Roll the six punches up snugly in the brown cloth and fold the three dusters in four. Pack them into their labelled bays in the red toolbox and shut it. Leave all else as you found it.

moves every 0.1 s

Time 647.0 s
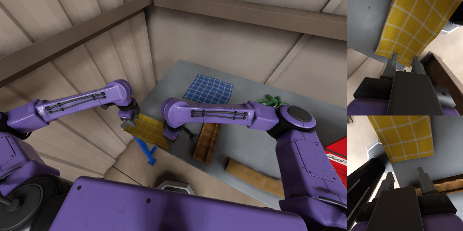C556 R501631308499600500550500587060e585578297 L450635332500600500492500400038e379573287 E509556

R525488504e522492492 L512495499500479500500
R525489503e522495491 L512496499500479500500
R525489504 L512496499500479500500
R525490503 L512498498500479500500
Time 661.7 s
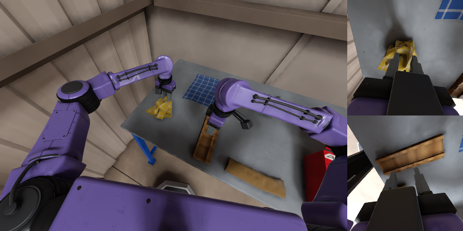C556 R539618314500600500554500584035e616571277 L488633371500600500588500453031e424573318 E509556

R470501510500495500500e477499524 L488475498500512500500
R470501510500497500494e475500523 L485478495500516500500
R474501509e478500519 L482481493500518500500
R480501508e483500514 L482485490500520500500
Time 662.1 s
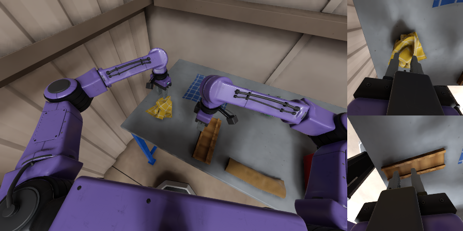C556 R530618317500600500551500586030e607571285 L483626369500600500579500438031e418570316 E509556

R484502506e487502510 L483488488500520500500
R486502506 L484491487500520501500
R487503505 L484492487499520501500
R488503506 L483494487499520501500
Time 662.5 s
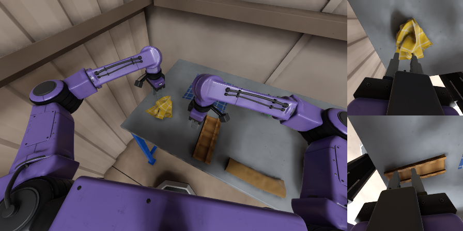C556 R524619320500600500551500586030e602571289 L476621364500600500558500418031e411569314 E509556

R488503505 L483495487499520500500
R486503505 L484496487500520500500e481504492
R485503505 L484497488500520500500e483506490
R484503506 L485499489500520500500
